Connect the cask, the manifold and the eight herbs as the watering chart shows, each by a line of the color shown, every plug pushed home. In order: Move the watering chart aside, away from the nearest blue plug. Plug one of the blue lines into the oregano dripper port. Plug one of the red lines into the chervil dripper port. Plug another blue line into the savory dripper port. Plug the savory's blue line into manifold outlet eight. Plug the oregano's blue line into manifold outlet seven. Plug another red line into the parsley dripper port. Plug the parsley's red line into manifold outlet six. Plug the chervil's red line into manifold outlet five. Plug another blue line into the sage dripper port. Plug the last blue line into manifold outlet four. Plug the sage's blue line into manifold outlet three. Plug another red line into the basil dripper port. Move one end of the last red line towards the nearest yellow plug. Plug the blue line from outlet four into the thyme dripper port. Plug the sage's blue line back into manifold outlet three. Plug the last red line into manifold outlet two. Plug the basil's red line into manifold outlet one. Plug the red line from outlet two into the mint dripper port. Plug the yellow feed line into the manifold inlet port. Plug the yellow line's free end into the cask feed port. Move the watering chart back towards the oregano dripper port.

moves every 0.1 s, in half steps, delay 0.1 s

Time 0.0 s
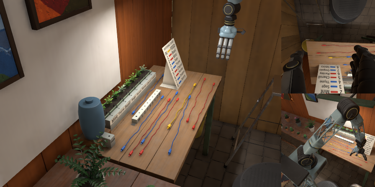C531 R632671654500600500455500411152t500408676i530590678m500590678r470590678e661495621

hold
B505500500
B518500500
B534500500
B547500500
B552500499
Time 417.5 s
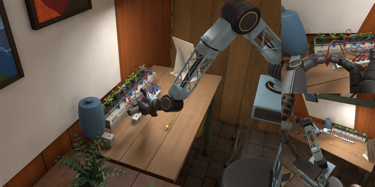C531 R476698541429538560563496577004t500484657i530623658m500511659r470626655e592574506

R397500545525500536500e420602503
R410540542521500533500e404618536
R430568540519500528500e411626532
R449574533517500522500
R466566523511500514500
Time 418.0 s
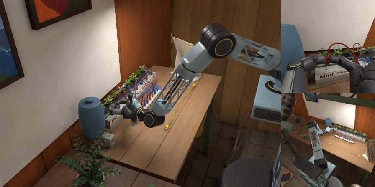C531 R454703551425506565566499575004t500484657i530623658m500511659r470626655e573599507

R477552520506498508500
R487530515
hold
hold
hold
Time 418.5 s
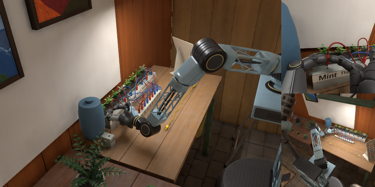C531 R450712554424500565565500576004t500484657i530623658m500511659r470626655e566615507

R499500502
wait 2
R499506502
R501512504
R501514504
R499512504
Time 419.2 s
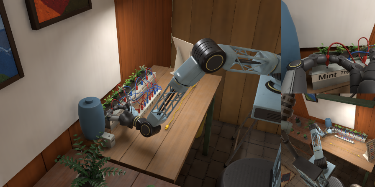C531 R450713555424500565565500576004t500484657i530623658m500511659r470626655e566616508

R498510501
R497510503
R499508502
R502506501
R501506498
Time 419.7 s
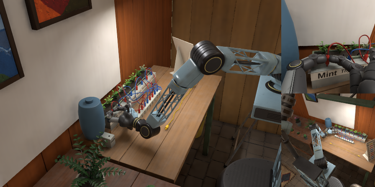C531 R449716556424500565565500576004t500484657i530623658m500511659r470626655e565618508

R502506499
hold
hold
hold
R500508500
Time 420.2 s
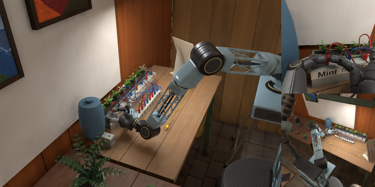C531 R450716555424500565565500576004t500484657i530623658m500511660r470626655e564619508

R500512500
R500516500
R502516501
R502520501
R500522500
